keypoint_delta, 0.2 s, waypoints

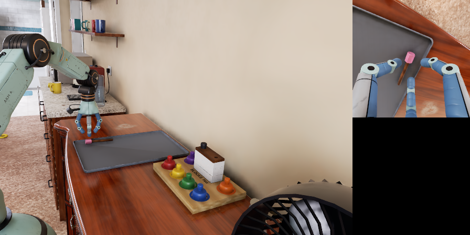R -376 457 1159, 0 100 0, -32 0 95, 46, tips 0 -31 146, 27 15 147, -27 15 146. Base. Camera 1480, 2 30 95, 100 -6 0

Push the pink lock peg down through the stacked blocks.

R500516499501500495498500503t500499501i499500500m500500500 B500500500
